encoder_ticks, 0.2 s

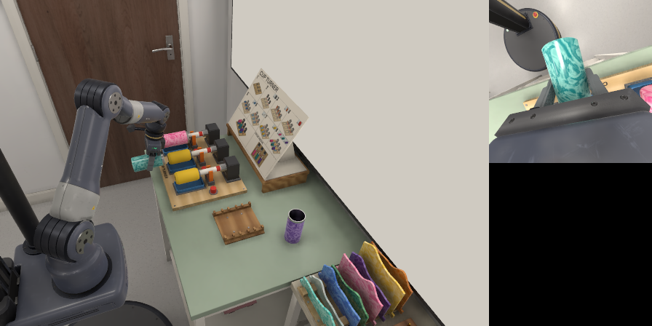R joints -51 48 74 12 70 -130, 325 403 95, -27 -3 -96, 6 100 -5, 57. Torso joints 538. Base. Camera 255 -669 977, 31 70 -65, 93 -37 5
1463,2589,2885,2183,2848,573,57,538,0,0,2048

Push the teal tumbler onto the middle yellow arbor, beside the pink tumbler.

1450,2628,2854,2229,2853,532,48,538,0,0,2048
